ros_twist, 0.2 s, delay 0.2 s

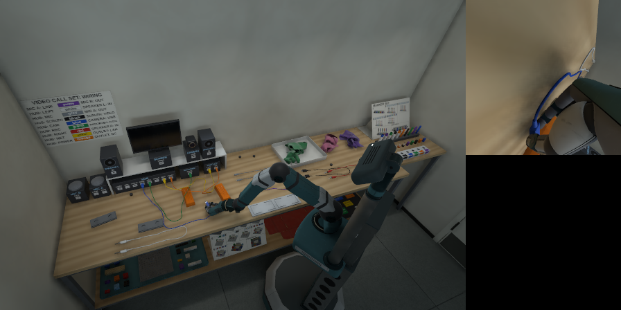R 675 260 15, 89 -24 -39, 15 96 -24, 5, tips 16 32 124, 16 58 126, 7 45 63. Base. Camera -44 929 1282, 47 -59 -66, -76 -65 3

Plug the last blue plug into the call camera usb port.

twist: {linear: {x: 0.000, y: 0.000, z: 0.000}, angular: {x: 0.00, y: 0.00, z: 0.00}}
gripper: {position: 0.000}
thumb: {thumb_x: -0.003, thumb_y: -0.015, thumb_z: 0.003}
index: {index_x: -0.003, index_y: 0.015, index_z: 0.001}
middle: {middle_x: 0.001, middle_y: -0.003, middle_z: 0.012}
cmd_vel: {linear: {x: 0.000, y: 0.000}, angular: {z: 0.00}}
